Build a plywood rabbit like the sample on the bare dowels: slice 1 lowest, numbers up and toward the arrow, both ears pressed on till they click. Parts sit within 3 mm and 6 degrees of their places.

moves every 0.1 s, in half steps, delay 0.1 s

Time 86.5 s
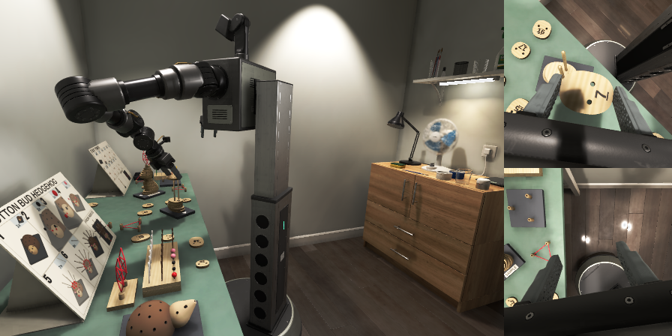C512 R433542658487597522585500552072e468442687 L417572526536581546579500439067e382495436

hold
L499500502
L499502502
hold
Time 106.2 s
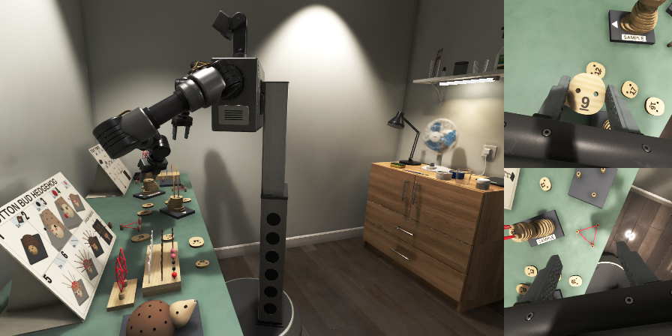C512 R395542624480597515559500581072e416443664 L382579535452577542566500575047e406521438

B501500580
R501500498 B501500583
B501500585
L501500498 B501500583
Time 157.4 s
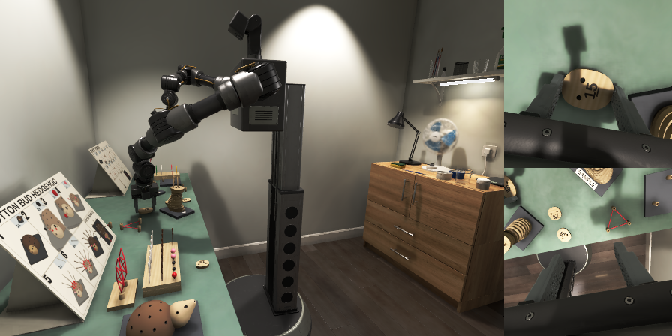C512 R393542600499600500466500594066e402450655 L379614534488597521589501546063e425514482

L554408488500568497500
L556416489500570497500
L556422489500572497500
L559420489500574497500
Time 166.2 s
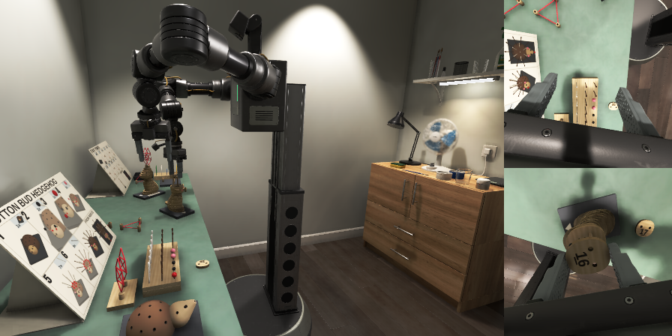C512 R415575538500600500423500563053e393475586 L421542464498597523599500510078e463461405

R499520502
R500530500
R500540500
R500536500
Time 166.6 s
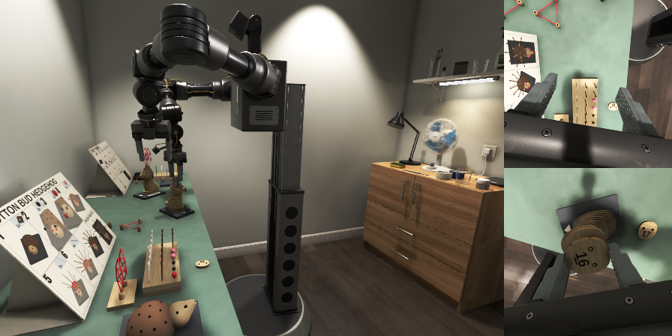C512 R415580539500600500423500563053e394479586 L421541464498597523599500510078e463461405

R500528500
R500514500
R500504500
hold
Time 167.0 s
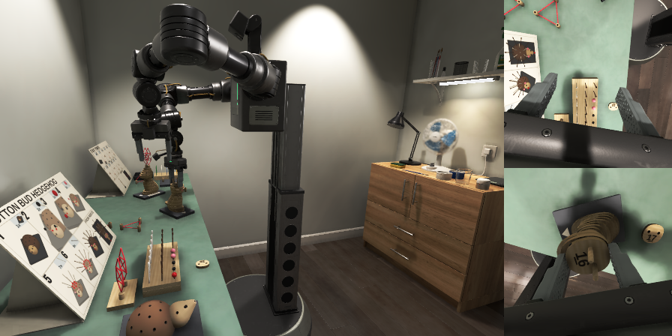C512 R415586539500600500423500563053e394483586 L421541464498597523599500510078e463461405

hold
R502500501498500499515
hold
hold
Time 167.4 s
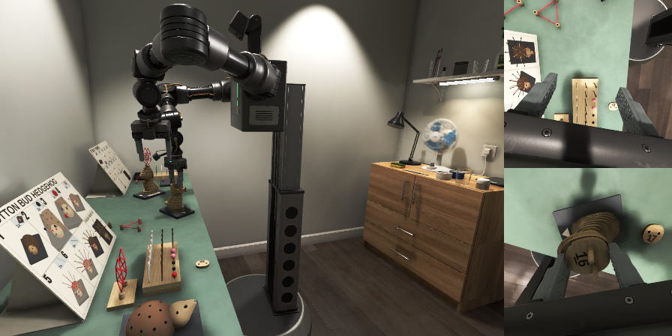C512 R415586539500600499423501563054e394483586 L421542464498597523599500510078e463461405

R500500500
R500498503
R509494518e496486507
R516490537e493486520
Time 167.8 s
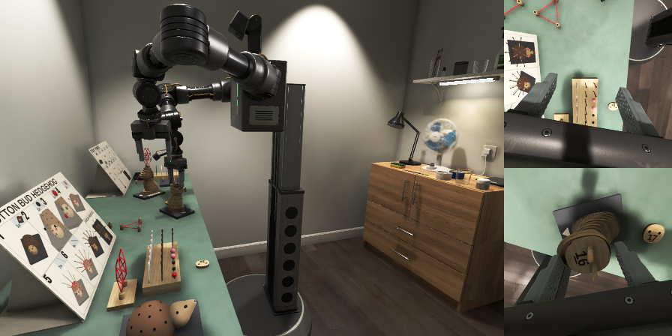C512 R415586539501600499423501563068e394483586 L421542464498597523599500510078e463461405

R506494565500502500500
R486506588500506500500
R462524588500514500500
R444540576500522500500
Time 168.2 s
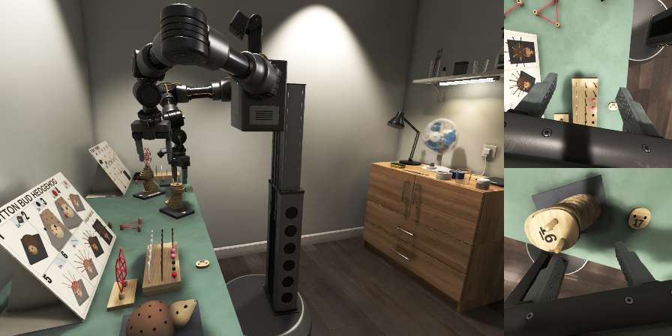C512 R415586554500600499425501566068e391482597 L421541464498597523599500510078e463461405

R434552560500528500500
R435560550501530498493
R440570541500530500500
R447576532502528501500
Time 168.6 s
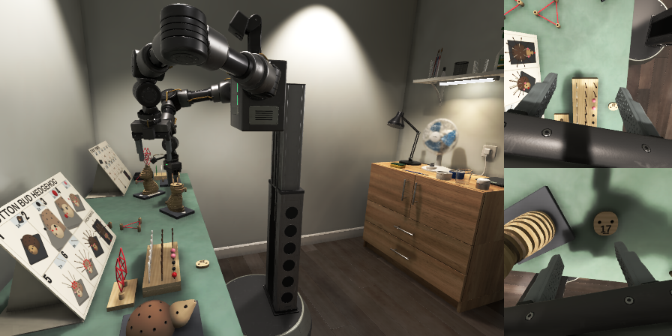C512 R401597566501600499440501580068e390489612 L421541464498597523599500510078e463461405

R466570521502522501500e510548503
R482556509499514502500e508536496
R494530500499506502500
hold
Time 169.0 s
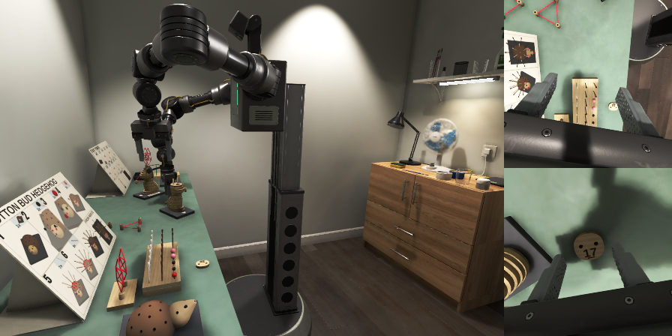C512 R394611570501600499451501587061e392498615 L421542464498597523599500510078e463461405

hold
hold
R500522503500502500500e507526504
R500542503e515548504
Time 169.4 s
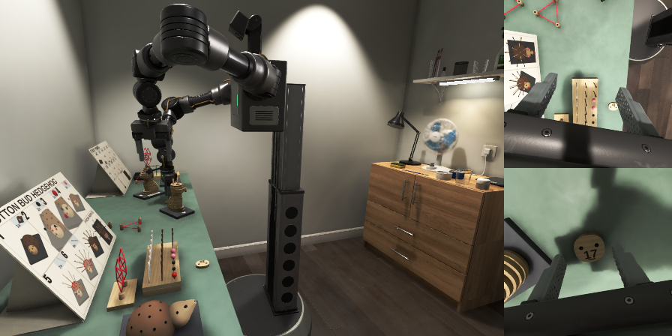C512 R394611570500600499451501587061e393499615 L421541464498597523599500510078e463461405

R500542503e514542502
R500526500502500501472e508524496
R500512500e504510498
Re502504501
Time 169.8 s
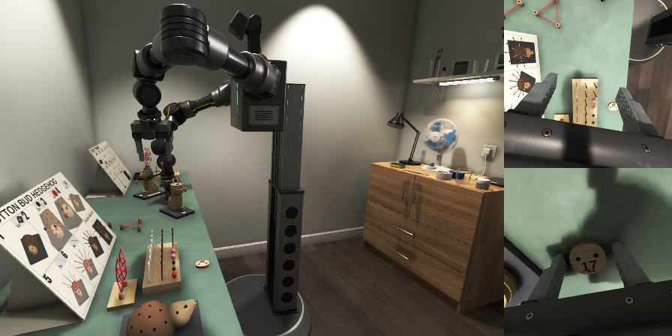C512 R395619570500600500452500588057e395507615 L421542464498597523599500510078e463461405

hold
R500500500
hold
R500496500500500500490
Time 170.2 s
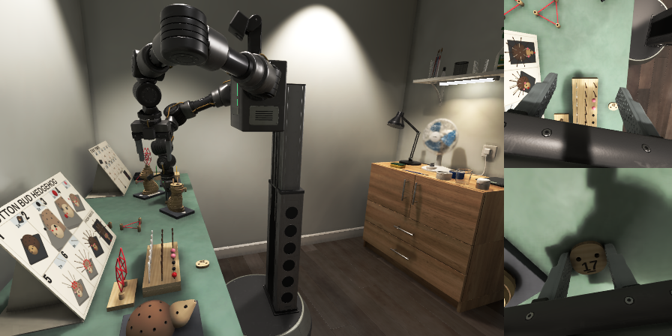C512 R395619570500600500452500588044e395507615 L421541464498597523599500510078e463461405

R501476498499504502500
R503450497500510500500
R504418495500526500500
R508396491500542500500e483438517
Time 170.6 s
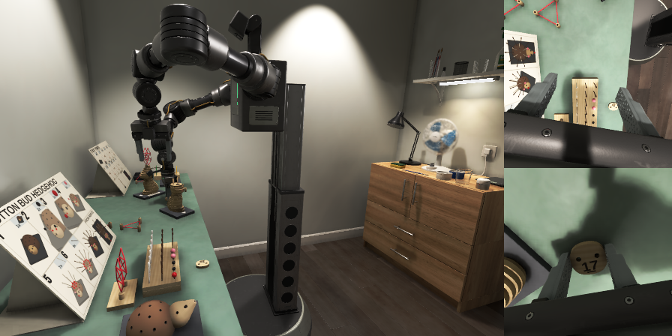C512 R395612570500600500457500590044e394504616 L421542464498597523599500510078e463461405

R516388484501554498500e484434507
R522388474501558498500e485436496
R531394463501562498500e488442480
R540402453501566498500e491446461
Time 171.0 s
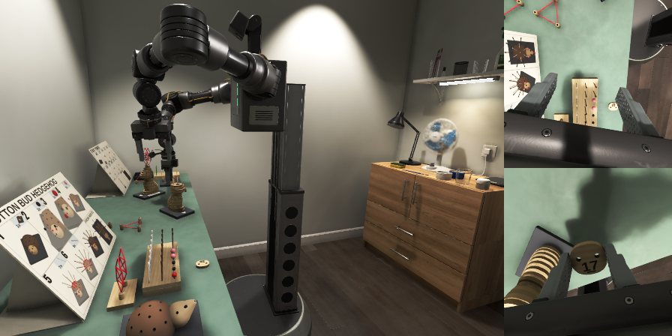C512 R398589565499600500495500600044e391491618 L421542464498597523599500510078e463461405

R553418440501566498500e494442432
R562434429501562498500e499434408
R570458417501558498500e508448391
R569480415501552498500e516482391
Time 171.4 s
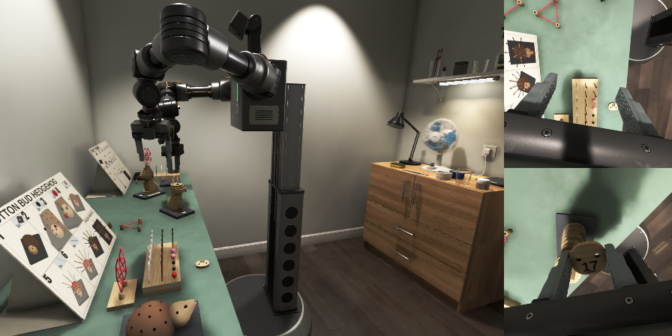C512 R409572552499600500540500592044e390479606 L421542465498597523599500510078e463460405

R552502429500540500500e521508416 Le500494503
R531514450500528500500
R513512475498514499500
hold
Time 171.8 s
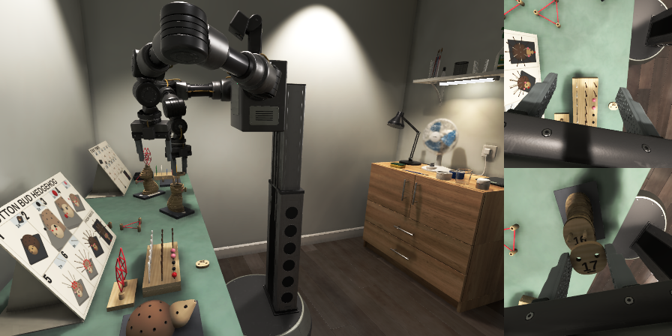C512 R419573539500600501562499578044e393478587 L421541464498597523599500510078e463460405

hold
hold
R485502503
R471504507
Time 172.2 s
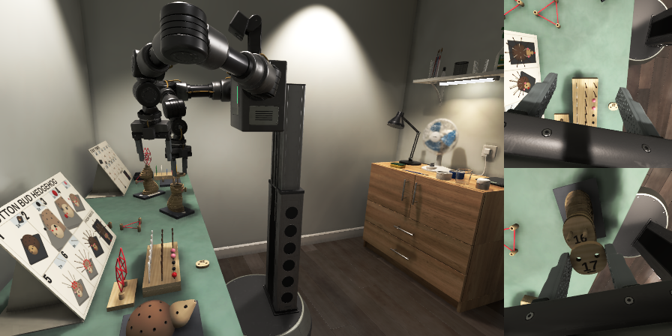C512 R419573538500600500563500578044e393479587 L421541464498597523599500510078e463460405

R471508507499498502500
R481510505
R492510504
R499510502
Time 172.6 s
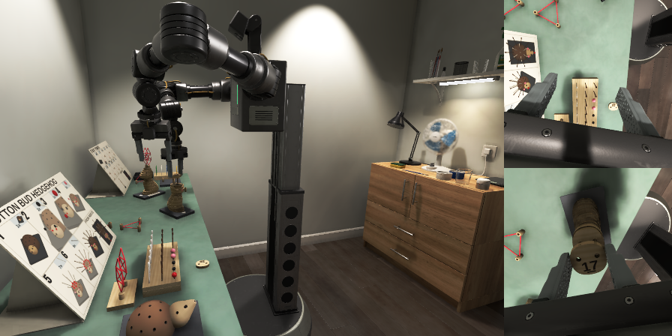C512 R414575539500600499562501578044e393479589 L421541465498597523599500510078e463460405

R500514500
R500518500
R500522500
R500526500
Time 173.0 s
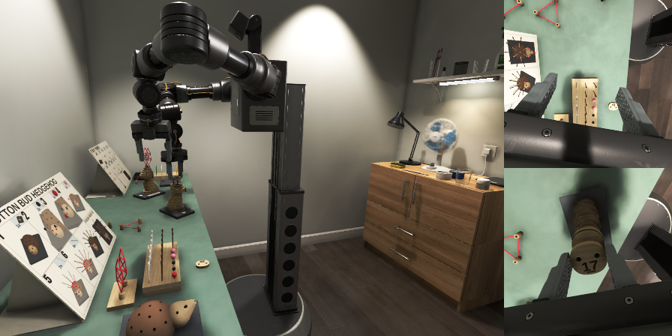C512 R414578540499600500562501578044e393482590 L421542464498597523599500510078e463460405

R500526500
R500524500
R500514500
hold
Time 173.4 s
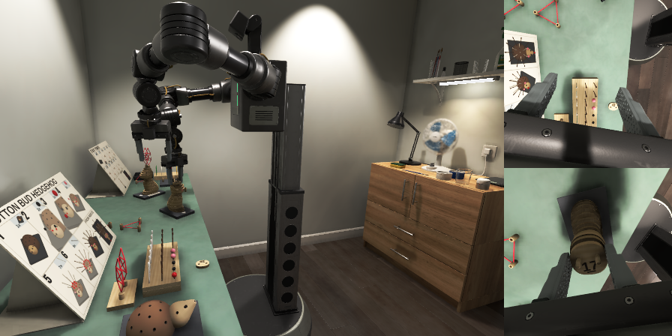C512 R414584539499600500562501578044e393486589 L421541464498597523599500510078e463460405

hold
R500500500500500500515
hold
hold
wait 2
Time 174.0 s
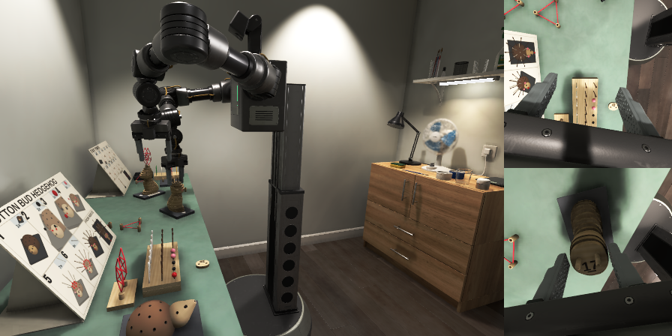C512 R414584539499600500562501578059e393486589 L421541464498597523599500510078e463460405

hold
R500496503 L501502498
R498480512 L513520490500494500500
R492462522 L527542481498486499500
R484450544 L544568469496466499500
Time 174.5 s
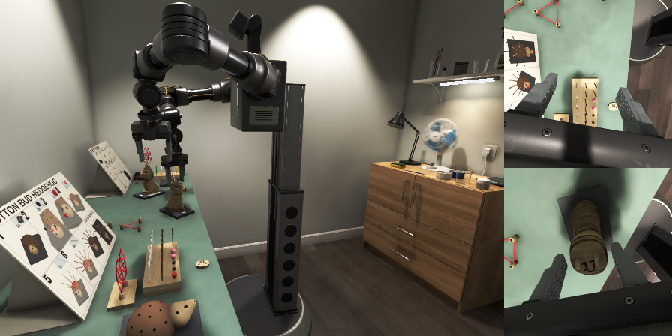C512 R413582540499600499562501578059e393485590 L422543464498597523599500512078e464461404

R476442566 L555588460493448499472
R472442583e483446588 L560594456491434498500
R471448588e491444592 L560592456491430495500
R469452589501500498500 L556588458491428495500
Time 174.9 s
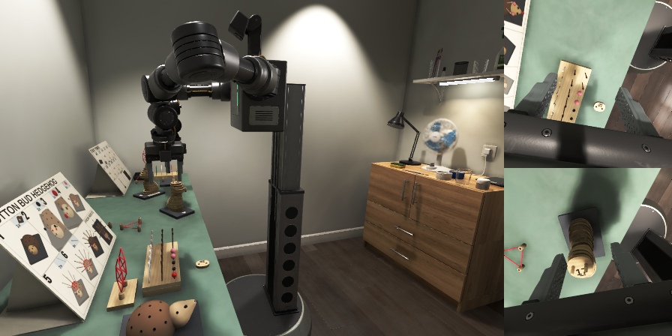C512 R409571553499600499562501578059e390475604 L432560456492598517590499545071e473472399

R469454589 L555584460492428494500
R468454591 L555584460494426492500
R468454591 L555584460494426492500e520538498
R469454589 L556586461495428491500
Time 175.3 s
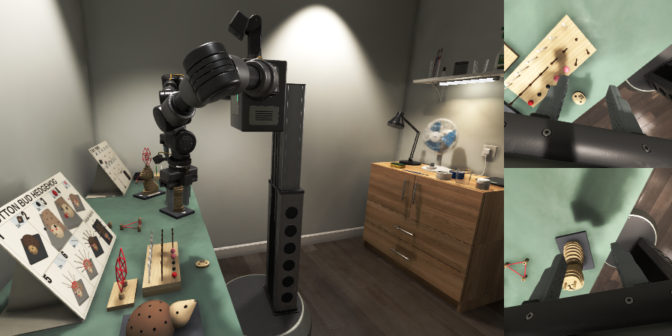C512 R402561572500600500562501578059e390466625 L444579447491599507554499584050e480482396

R469452589 L558588460496428492500
R469448586e536448588 L562594458498430490500
R471446581e540436573 L560594459499434492500
R480450559 L547578469500450494500
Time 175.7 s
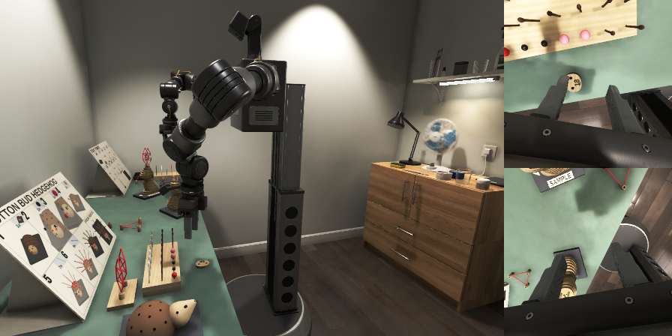C512 R396550591500600499562501578059e397457646 L456598438496600500504500600050e485491396

R488458537 L535560477501466496500
R493476518 L516532490501484498500
L505510497
L500500500500500500500
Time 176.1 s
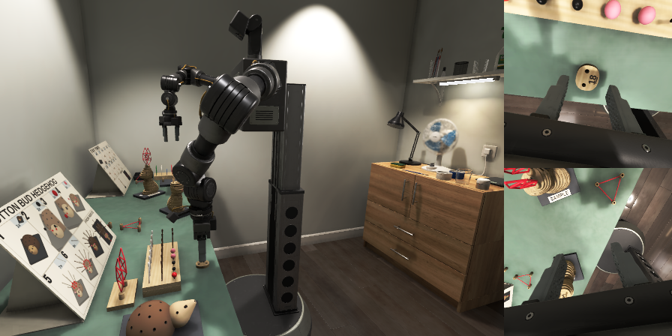C512 R393542600500600499562501578059e402450655 L464611433500600500477500597050e489497397

R500500500
L500502500
L502522501
L502540501498498499500
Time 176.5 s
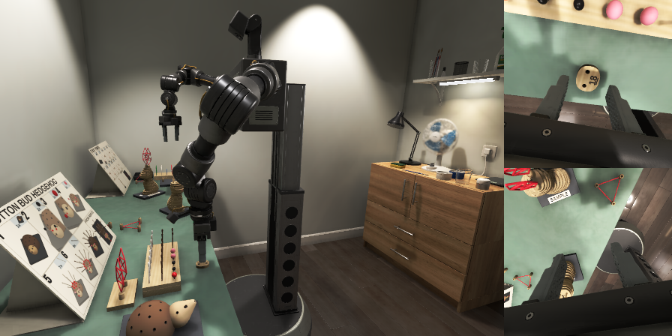C512 R393542600500600500562500578059e402450655 L464611433500600500477500597050e489497397

L502538501
L500526500500500500472
L500514500
hold
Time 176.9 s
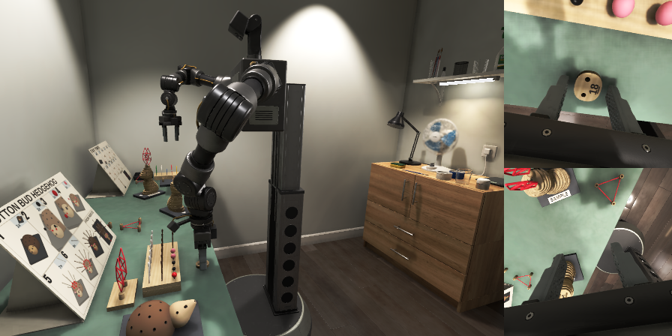C512 R393542600500600500562500578059e402450655 L464618433500600500476500597050e486501399

hold
hold
hold
L497498503500500500490
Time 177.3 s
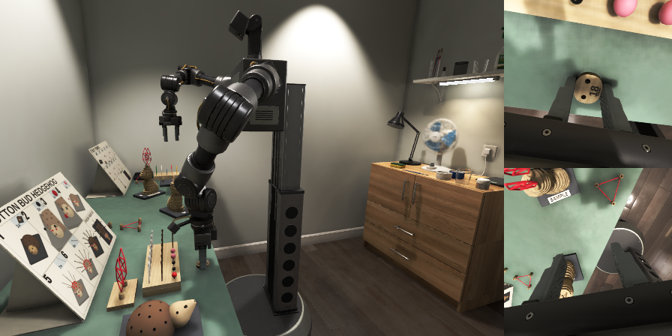C512 R393542600500600500562500578059e402450655 L464619433500600500476500597033e486502399

L491482516500502500500
L484462534500510500500
L474448562500530500500e453486510
L462442586500550500500e423488524
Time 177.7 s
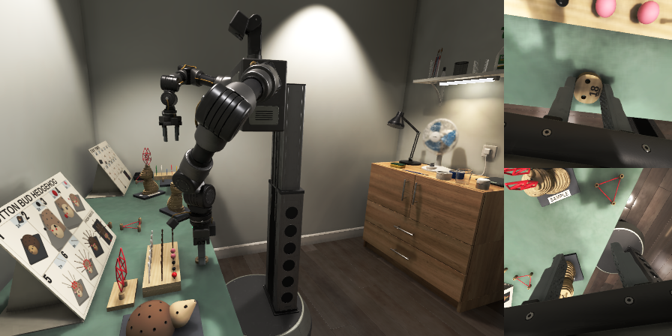C512 R393542600500600500562500578059e402450655 L462615437500600500479500598033e485500399

L456442596498564499500
L456446599498570499500
L459454596500572500500
L461456590500572500500
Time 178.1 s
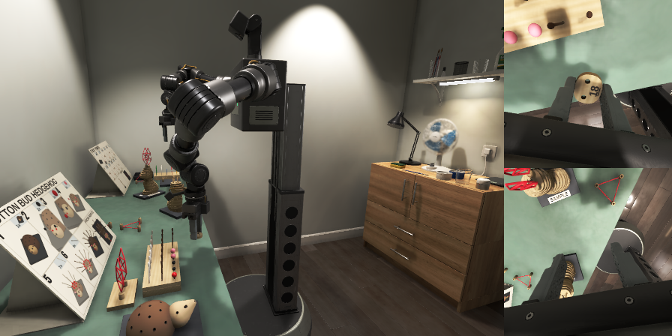C512 R393542600500600500562500578059e402450655 L454603456500600500522501598033e466499406

L462458586500572500500e398482571
L462460586500572500500
L462464586498572499500
L462464586498572499500
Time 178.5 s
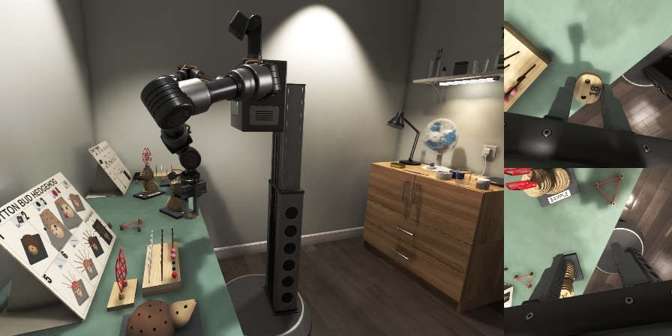C512 R393542600500600500562500578059e402450655 L446594474499600500569501573033e445496420

L463464584500572500500
L462464586501572498500
L462464586501572498500e444466586
L461464590500572500500e445460590
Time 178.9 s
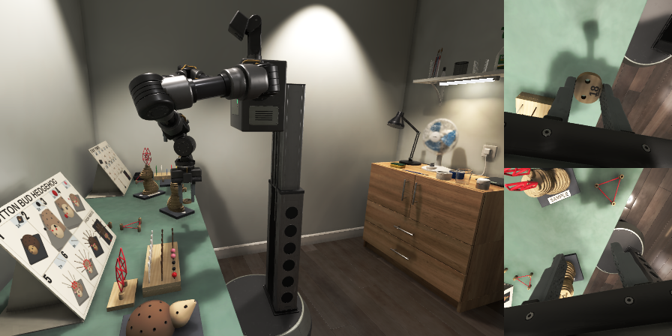C512 R393542600500600500562500578059e402450655 L438587492500600500596500528033e430491439

L458464593502572501500
L456464596500570500500
L453462602500570500500
L453464602500566500500
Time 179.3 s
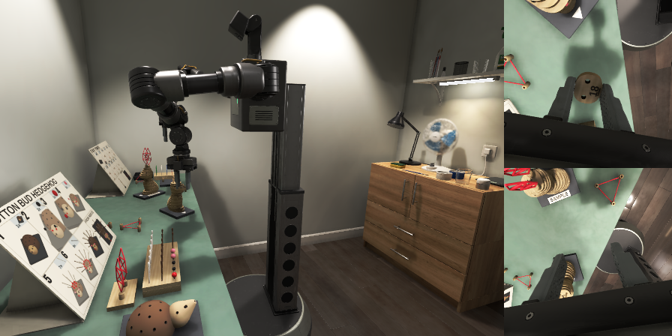C512 R393542600500600500562500578059e402450655 L429579512500600500597500475033e420483458

L462474586502552501500
L471484562502534501500
L484494531502516501500
L494498508
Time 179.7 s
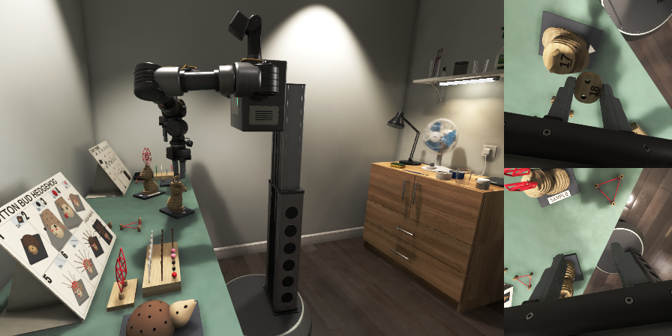C512 R393542600500600500562500578059e402450655 L421573530500600500580500441033e416478476

hold
L501500498500500500500
L499500504
L484502523
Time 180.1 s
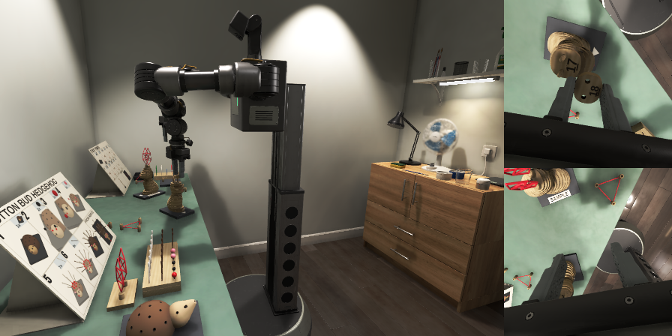C512 R393542600500600500562500578059e402450655 L420573531499600501579501439033e416478477

L469504540500502500500
L471508538
L481510526
L493510512
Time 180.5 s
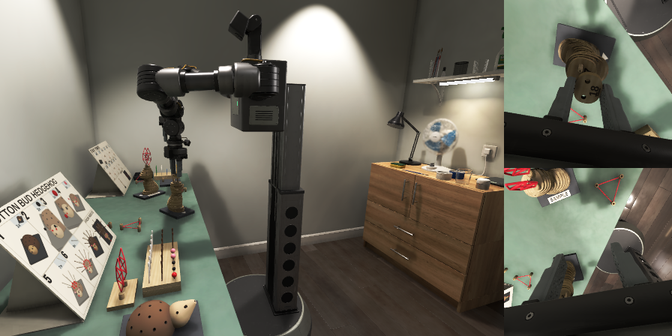C512 R393542600500600500562500578059e402450655 L415574538500600500579500438033e416479483

L497510503
L501514498
L501518498
L500520500
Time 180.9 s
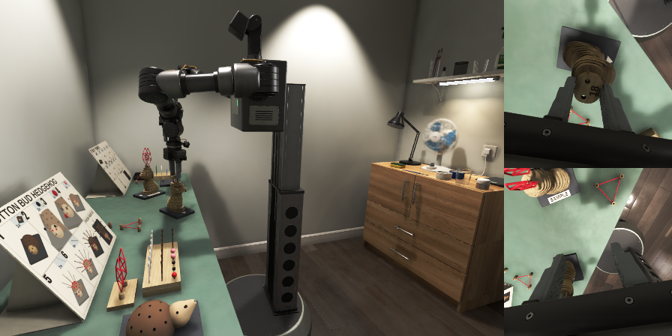C512 R393542600500600500562500578059e402450655 L414577539499600500579501438033e416481485

L500520500
L500516500
L500514500
L500510500
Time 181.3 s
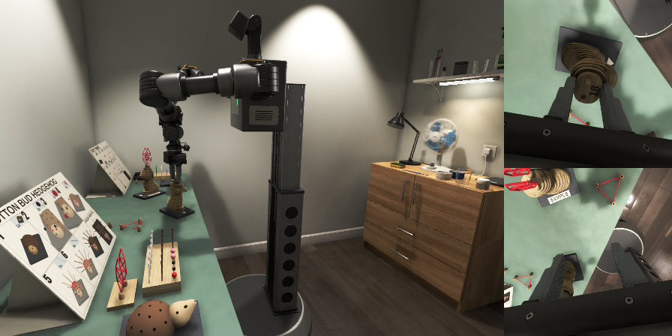C512 R393542600500600500562500578059e402450655 L414580539500600500579501438033e416483485

hold
hold
L500500500500500500515
hold
